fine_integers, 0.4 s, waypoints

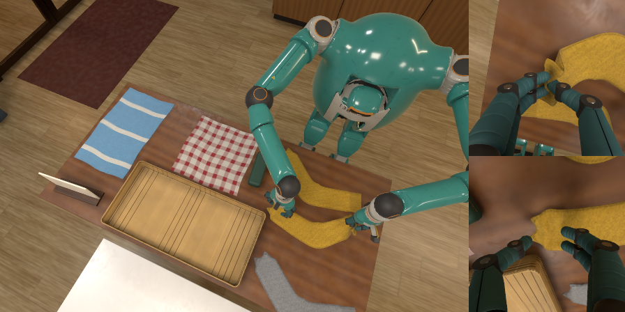R 562 -149 851, -2 0 -100, 25 97 0, 41, tips 0 -30 145, 12 28 147, -12 28 147. L 527 127 882, 1 1 -100, 34 -94 -1, 0, tips 0 9 145, 12 -4 147, -12 -4 146. Base. Camera 896 -189 1878, -41 -17 -90, -39 92 0
56246,-14883,85091,-4009,-30975,-20,4072,0,-2971,14468,1151,2790,14704,-1151,2833,14686,52654,12708,88200,-30852,-5423,-169,0,0,875,14529,1151,-370,14655,-1152,-398,14617,0,0,0

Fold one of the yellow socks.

56495,-14778,85052,-3946,-31088,-46,3947,0,-2876,14514,1151,2846,14704,-1151,2773,14700,52643,12703,88186,-30859,-5423,-161,0,0,-1953,12771,1151,1954,13400,-1152,1733,13384,-6,14,-1
